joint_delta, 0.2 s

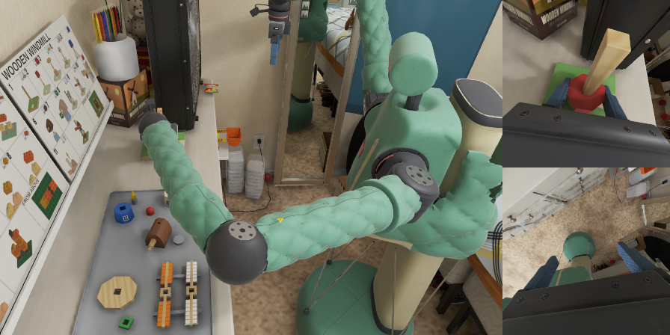R joints -12 132 47 124 -41 87 -125, 493 -227 1238, 0 0 -100, 0 -100 0, 110. L joints 105 45 -100 103 122 -40 -28, 825 50 1030, 21 -75 -62, -96 -28 1, 56. Torso joints 525. Base. Camera 404 1045 1714, 9 -79 -61, -99 -15 5

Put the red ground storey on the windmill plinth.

L500500499500501501499492
